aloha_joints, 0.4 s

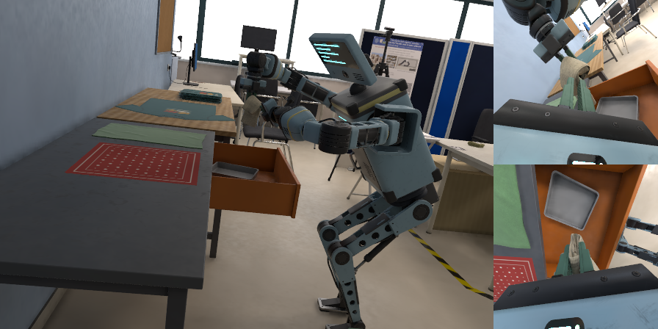R joints 143 25 -88 75 104 -103 123, 589 -145 369, 1 1 -100, -94 -33 -1, 13. L joints 121 44 -88 115 -153 1 -173, 537 -19 382, 33 -94 0, -56 -19 -80, 9. Torso joints 294. Base. Camera 713 1721 618, -8 -96 -27, -99 4 13
[2.104, 0.761, -1.541, 2.015, -2.668, 0.020, -3.025, 0.08, 2.488, 0.432, -1.534, 1.303, 1.813, -1.792, 2.139, 0.12, 0.294, 0.000, 0.000, 0.000]

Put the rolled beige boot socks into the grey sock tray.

[2.105, 0.757, -1.542, 2.012, -2.668, 0.021, -3.025, 0.09, 2.487, 0.434, -1.534, 1.302, 1.813, -1.792, 2.137, 0.07, 0.294, 0.001, -0.008, 0.000]
